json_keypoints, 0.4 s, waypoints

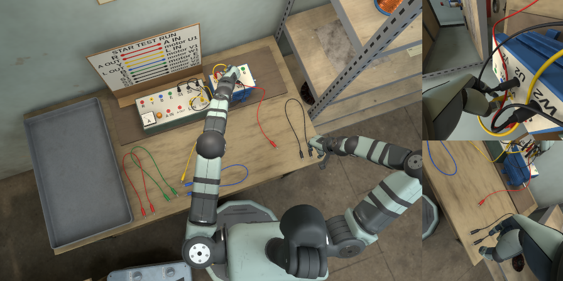R 382 -257 971, -29 -16 -94, 80 49 -33, 17, tips 12 19 104, 13 60 105, 6 36 62, -8 34 55. L 738 74 1005, 65 35 -68, -49 87 -1, 0, tips 11 -31 104, 13 -50 106, 6 -38 52, -8 -36 47. Base. Camera 142 170 2268, 24 -1 -97, -6 -100 0
{"right": {"points": [416.5, -237.8, 1084.2, 366.8, -266.5, 977.2, 396.3, -248.4, 964.9], "thumb": [12.4, 18.8, 104.3], "index": [12.9, 60.1, 105.2], "middle": [5.7, 36.2, 62.2], "ring": [-8.1, 33.5, 55.0]}, "left": {"points": [660.1, 31.8, 1086.4, 732.6, 83.0, 1005.1, 742.5, 65.4, 1005.2], "thumb": [11.1, -30.9, 103.7], "index": [13.1, -49.8, 105.6], "middle": [5.5, -37.7, 52.1], "ring": [-8.4, -35.9, 47.1]}, "base": [0.0, 0.0, 0.000]}

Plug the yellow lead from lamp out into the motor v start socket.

{"right": {"points": [417.1, -237.3, 1084.0, 367.4, -266.1, 977.1, 396.7, -248.1, 964.8], "thumb": [12.5, 18.7, 104.4], "middle": [5.7, 36.3, 61.8], "ring": [-8.1, 33.5, 55.1]}, "left": {"points": [660.7, 31.4, 1082.5, 732.7, 82.8, 1000.9, 742.5, 65.4, 1001.0], "thumb": [15.0, -49.1, 96.1], "index": [17.1, -29.5, 97.2], "middle": [5.5, -37.8, 53.0], "ring": [-8.4, -36.0, 47.0]}, "base": [0.0, 0.1, 0.000]}
